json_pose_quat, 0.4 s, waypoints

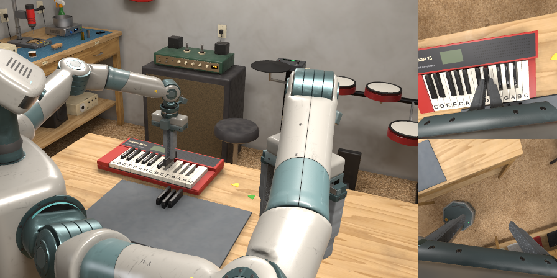R 387 -480 1272, 0 0 -100, 0 -100 0, 128. L 726 399 942, 0 0 -100, 44 -90 0, 11. Base. Camera -162 -900 1776, 57 69 -44, 78 -63 2
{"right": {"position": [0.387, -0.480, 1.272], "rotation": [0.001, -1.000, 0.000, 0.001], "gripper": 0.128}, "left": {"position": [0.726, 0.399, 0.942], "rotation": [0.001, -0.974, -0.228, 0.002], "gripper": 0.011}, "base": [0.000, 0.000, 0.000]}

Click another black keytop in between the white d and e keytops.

{"left": {"position": [0.725, 0.398, 0.929], "rotation": [0.001, -0.974, -0.228, 0.001], "gripper": 0.000}, "base": [0.000, 0.000, -0.001]}
